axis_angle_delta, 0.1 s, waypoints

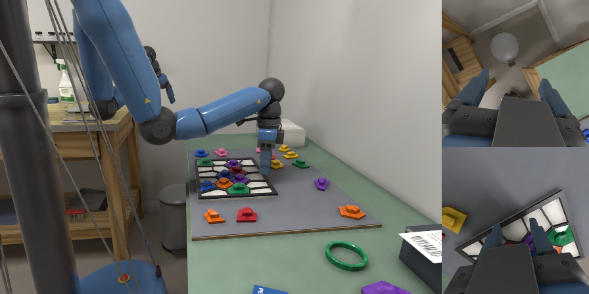R 511 -230 62, 0 1 -100, -60 -80 0, 52. L 357 448 177, 33 28 -90, 61 -79 -2, 94. Base. Camera 75 -895 377, 38 87 -31, 92 -40 1

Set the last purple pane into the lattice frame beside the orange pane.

right position: 3.2 -2.4 0.1; rotation: -0.14 -0.22 -0.97 2.3
left position: 0.0 0.0 0.0
base: -0.1 0.0 0.0
